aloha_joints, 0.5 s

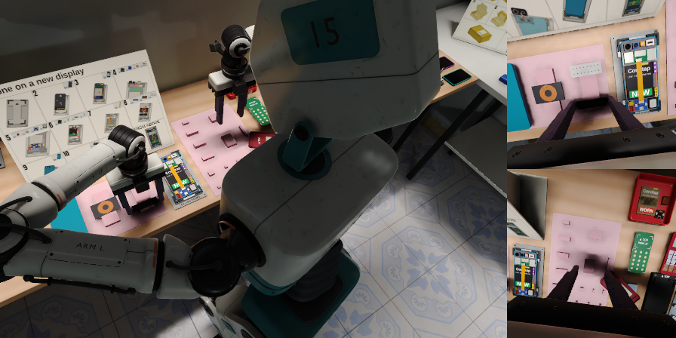R joints 113 38 -105 109 -73 85 -101, 421 -150 926, 0 0 -100, -21 -98 0, 62. L joints 111 48 -116 122 -84 74 -123, 376 197 841, 0 0 -100, -22 -98 0, 80. Torso joints 287. Base. Camera -91 364 1665, 35 -47 -81, -69 -71 12
[1.932, 0.845, -2.033, 2.136, -1.466, 1.289, -2.139, 0.62, 1.973, 0.670, -1.825, 1.896, -1.274, 1.477, -1.759, 0.49, 0.287, 0.000, 0.000, 0.000]

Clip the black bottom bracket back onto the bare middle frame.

[1.933, 0.846, -2.031, 2.136, -1.464, 1.291, -2.140, 0.45, 1.973, 0.670, -1.825, 1.896, -1.274, 1.477, -1.759, 0.49, 0.287, 0.000, 0.000, 0.000]
